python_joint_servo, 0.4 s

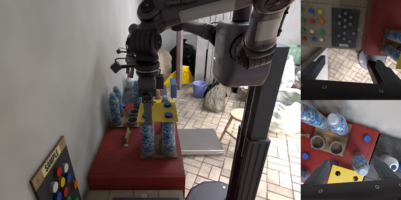R joints 108 44 -115 72 -71 15 97, 623 -316 1186, 18 7 -98, 38 -92 0, 92. L joints -17 135 11 97 -72 41 116, 455 428 1309, 0 0 -100, 0 -100 0, 110. Torso joints 930. Base. Camera 423 964 1602, 5 -90 -43, -100 -3 -4
right.servo_j([1.892, 0.764, -2.012, 1.258, -1.232, 0.260, 1.695])
right.gripper.move(0.092)
left.servo_j([-0.297, 2.359, 0.198, 1.693, -1.250, 0.714, 2.018])
left.gripper.move(0.110)
torso.move(0.930)
base.move(0.000, 0.000, 0.000)

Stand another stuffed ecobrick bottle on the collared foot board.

right.servo_j([1.885, 0.905, -2.042, 1.333, -1.192, 0.253, 1.508])
right.gripper.move(0.094)
left.servo_j([-0.301, 2.361, 0.199, 1.690, -1.249, 0.715, 2.017])
